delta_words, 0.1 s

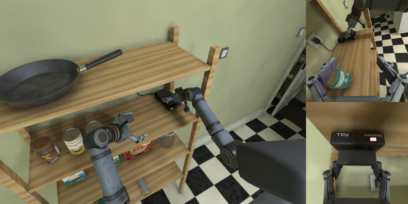R 100 657 810, -44 62 65, -83 0 -56, 73. L -68 560 501, 54 47 70, 59 39 -71, 106. Camera 709, 0 65 76, 100 1 0

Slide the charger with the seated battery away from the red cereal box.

R up 1 away 1 tipaway 0 open 22 L right 0
